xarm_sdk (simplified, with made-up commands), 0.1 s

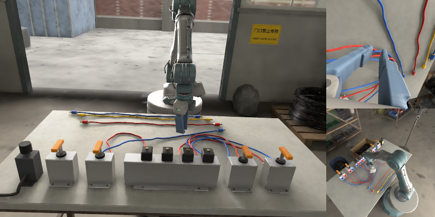R 505 4 883, -16 6 -99, -91 39 17, 22. Base. Camera 1417 -108 1369, -91 2 -40, 1 100 4
arm.set_servo_cartesian([504.5, 4.4, 882.8, 170.1, -0.3, -113.1])
arm.set_gripper_position(206)
base.move(0.0, 0.0, 0.0)

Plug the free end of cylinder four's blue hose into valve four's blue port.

arm.set_servo_cartesian([473.7, 56.3, 881.7, 168.1, 0.0, -102.6])
base.move(0.0, 0.1, 0.0)
